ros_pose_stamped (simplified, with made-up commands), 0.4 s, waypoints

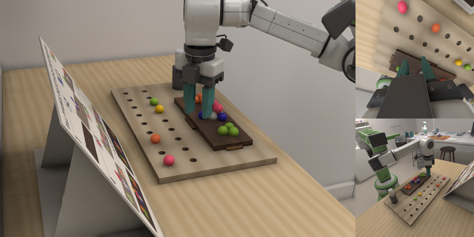R 807 191 94, -1 0 -100, 77 -64 0, 35. Camera 954 1120 532, -10 -89 -44, -99 10 1
pose: {position: {x: 0.8068, y: 0.1905, z: 0.0944}, orientation: {x: 0.904, y: 0.427, z: -0.004, w: 0.000}}
gripper: {position: 0.0348}

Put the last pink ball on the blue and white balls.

pose: {position: {x: 0.8636, y: 0.2620, z: 0.0930}, orientation: {x: 0.982, y: 0.190, z: 0.001, w: 0.000}}
